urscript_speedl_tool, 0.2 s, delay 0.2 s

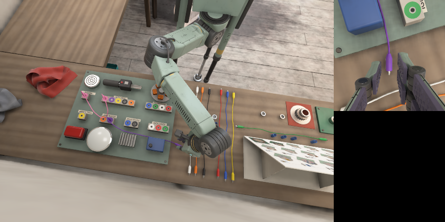R 89 705 115, -27 95 14, 44 0 90, 23. Base. Camera 772, 4 94 35, 100 -4 0

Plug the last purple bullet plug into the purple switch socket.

speedl(in_tool([0.015, -0.004, 0.097, 0.01, -0.36, -0.02]), a=5)
rq_move(207)
set_base([0.000, 0.000, 0.00])
